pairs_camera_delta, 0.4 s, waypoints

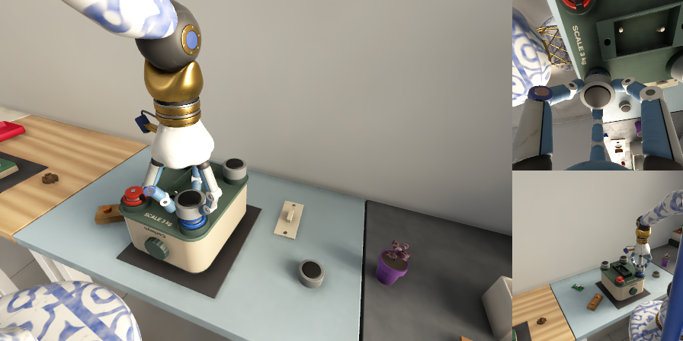R -113 50 445, -5 82 57, 90 -21 37, 46, tips 0 -31 146, 26 15 145, -27 15 146. Base. Camera 495, 5 -82 -57

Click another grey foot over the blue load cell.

position x=+0 y=+15 z=+9 grip=-14 thumb thumb_x=+0 thumb_y=+23 thumb_z=-9 index index_x=-28 index_y=-16 index_z=-15 middle middle_x=+29 middle_y=-17 middle_z=-15
